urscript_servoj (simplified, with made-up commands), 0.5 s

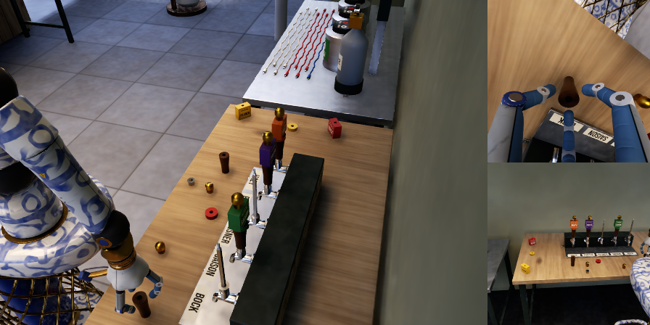R joints 27 29 17 135 -26 19 -78, 376 -65 82, 1 0 -100, -1 100 0, 48, tips 0 -32 147, 28 16 146, -28 16 146. Torso joints 572. Base. Camera 816 -451 941, -28 70 -66, 94 33 -4
servoj([0.4711, 0.5096, 0.2939, 2.3521, -0.4545, 0.3233, -1.3606])
rq_move(169)
set_thumb([0.000, -0.032, 0.147])
set_index([0.028, 0.016, 0.146])
set_middle([-0.028, 0.016, 0.146])
set_torso([0.572])
set_base([0.000, 0.000, 0.0000])

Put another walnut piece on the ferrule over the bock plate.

servoj([0.4401, 0.5344, 0.2617, 2.3536, -0.4771, 0.2898, -1.3361])
rq_move(172)
set_thumb([0.000, -0.029, 0.147])
set_index([0.025, 0.015, 0.147])
set_middle([-0.026, 0.015, 0.146])
